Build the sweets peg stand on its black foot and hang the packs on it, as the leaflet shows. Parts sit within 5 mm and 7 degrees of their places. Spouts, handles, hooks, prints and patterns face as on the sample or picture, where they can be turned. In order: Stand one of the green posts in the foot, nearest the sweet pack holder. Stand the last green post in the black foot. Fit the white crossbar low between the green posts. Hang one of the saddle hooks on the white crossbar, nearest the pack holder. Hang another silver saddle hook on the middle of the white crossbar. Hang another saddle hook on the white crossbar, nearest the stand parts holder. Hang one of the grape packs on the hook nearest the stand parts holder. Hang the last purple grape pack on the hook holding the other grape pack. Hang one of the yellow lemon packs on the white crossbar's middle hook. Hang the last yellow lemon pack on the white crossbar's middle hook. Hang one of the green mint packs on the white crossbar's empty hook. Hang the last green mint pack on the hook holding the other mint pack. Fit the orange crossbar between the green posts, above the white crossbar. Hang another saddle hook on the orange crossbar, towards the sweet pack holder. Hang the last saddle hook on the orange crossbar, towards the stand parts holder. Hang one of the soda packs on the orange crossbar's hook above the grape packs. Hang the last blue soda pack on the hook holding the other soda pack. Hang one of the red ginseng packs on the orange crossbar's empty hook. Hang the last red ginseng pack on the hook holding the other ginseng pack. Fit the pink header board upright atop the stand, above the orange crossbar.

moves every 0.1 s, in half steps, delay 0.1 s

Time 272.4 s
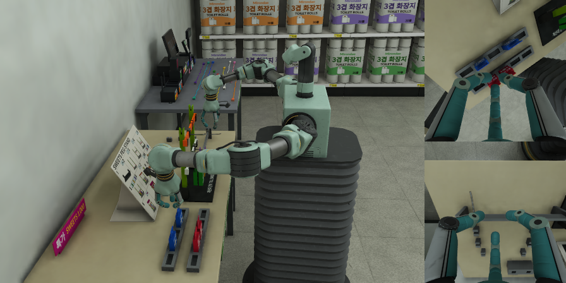C526 R492733777500600499442499418045t500470646i526515647m474515646e561656774 L458711556503595531509469594016t500516647i514492647m486492647e521645510

R485536579
R488524558
R494512534
hold
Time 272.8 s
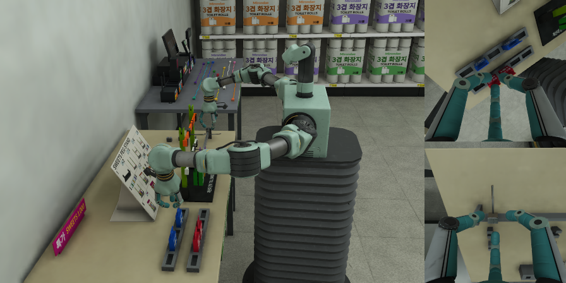C526 R490739788500600499441500419045t500470646i526515647m474515646e556660772 L458711556503595531509469594016t500516647i514492647m486492647e521645510

hold
hold
R501498498500500500500
hold
R501502498
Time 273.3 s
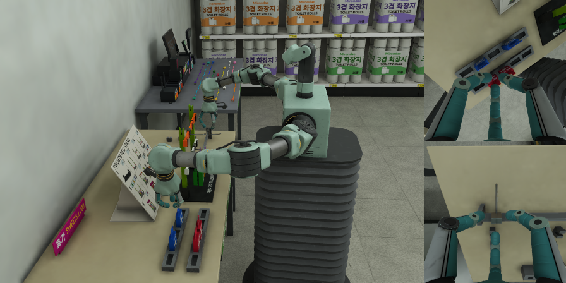C526 R490739789500600500441500419045t500470646i526515647m474515646e556661772 L458711556503595531509469594016t500516647i514492647m486492647e521645510

R499510497
R498520496
R496530495
R498534496
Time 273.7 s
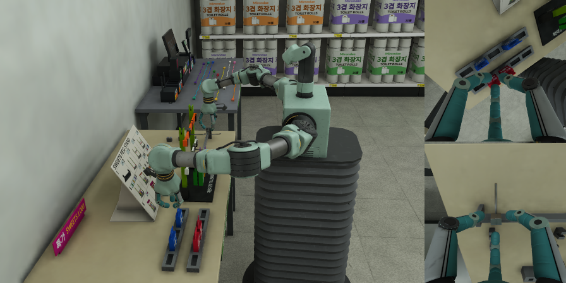C526 R489742789500600499441500419045t500470646i526515647m474515646e555661772 L458711556503595531509469594016t500516647i514492647m486492647e521645510

R501534498
R503524499
hold
R503502499502498501500
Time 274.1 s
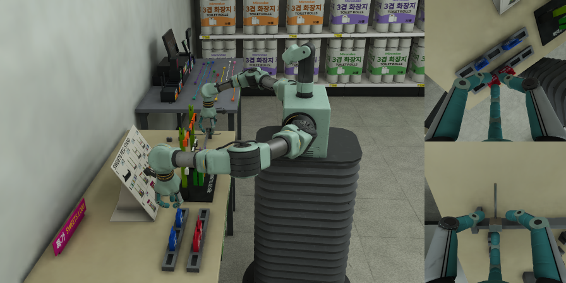C526 R489747788500600499441500419045t500470646i526515647m474515646e554665771 L458711556503595531509469594016t500516647i514492647m486492647e521645510

hold
hold
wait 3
R502496497
hold
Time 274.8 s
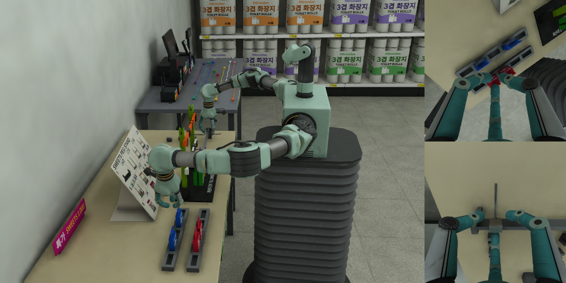C526 R489747788500600500442500418045t500470646i526515647m474515646e554665771 L458711556503595531509469594016t500516647i514492647m486492647e521645510

R503496495
hold
hold
hold
Rt500504500i496498500m503498500
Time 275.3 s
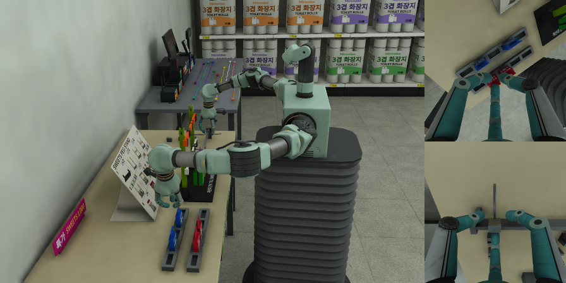C526 R489747788500600500442500418045t500470646i526515647m474515646e554665771 L458711556503595531509469594016t500516647i514492647m486492647e521645510

Rt500505500i495498500m504498500
Rt500505500i495498500
Rt500505500i495497500m504498500
Rt500505500i495497500m504498500
